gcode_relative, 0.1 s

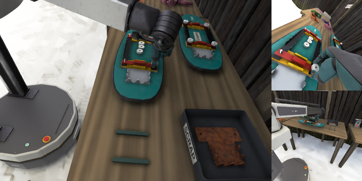R 770 -84 919, -1 0 -100, 16 99 0, 20, tips 15 30 122, 24 63 123, 6 66 123, -9 29 72, -17 30 62. Base. Camera 705 -640 1338, 1 68 -73, 99 10 10

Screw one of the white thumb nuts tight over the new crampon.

G91 G1 X0.1 Y0.5 Z0.0 A0.0 B-0.1 C-11.6 S4.9
M100 (thumb) -0.2 1.1 -0.7
M100 (ring) 0.0 -0.3 -1.0
